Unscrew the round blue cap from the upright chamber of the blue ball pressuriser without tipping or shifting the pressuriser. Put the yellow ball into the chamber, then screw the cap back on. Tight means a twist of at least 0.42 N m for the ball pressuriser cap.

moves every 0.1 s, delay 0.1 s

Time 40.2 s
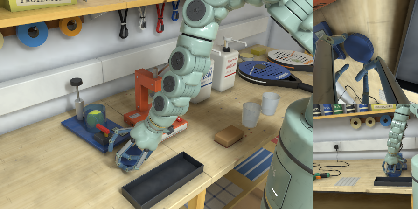C530 R475656427453587516468500405060t500407689i467511644m504506691r495507691l438480692e527538423

Rt500534504r508489494
hold
hold
R500490500500498500500
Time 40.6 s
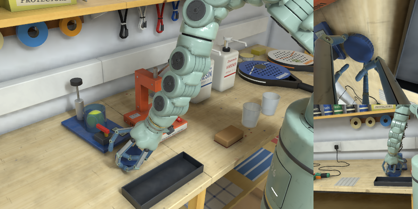C530 R475656427453587516468500405060t500409689i467511644m505506691r494508692l438480692e527538424

R500478500500497500500
R500465504500495500500
R497457508500493500500
R491455515500492500500
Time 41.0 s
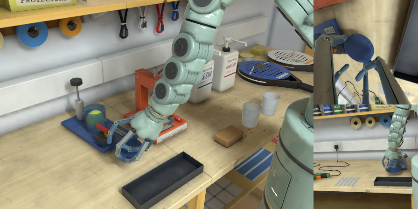C530 R475643428451586513475500403060t500409689i467511644m505507692r494508692l438480692e531525423

R486459521500492499500
R478466529499493499500
R475474534499493500500
R473483538500492500500
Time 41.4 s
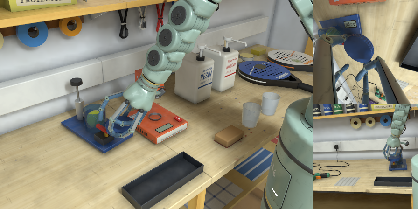C530 R467628438451587507486500401060t500410689i467511644m505507692r494508692l438480692e532515428

R472490540500492500500
R470496542500492501500
R470501542500492502500
R471504541500493502500
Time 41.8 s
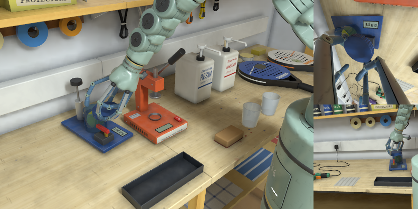C530 R454626454451587501498499400060t500410689i467511644m505507692r494508692l438480692e528520440

R474507537501494501500
R480507528501495502500
R487505519501497502500e492515512
R494503509
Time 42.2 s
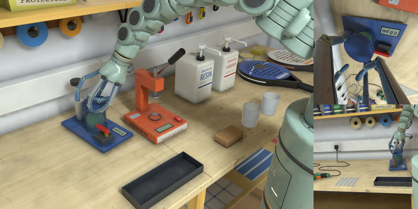C530 R446628465451587497505499400060t500410689i467511644m505507692r494508692l438480692e523529446

R498501504
hold
R500500500
R500501500500500501500
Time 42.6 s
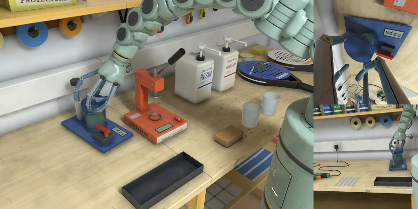C530 R445629467450587497505500400060t500410689i467511644m505507692r494508692l438480692e522531448

R500503500
R500506502
R499508501
R499508500
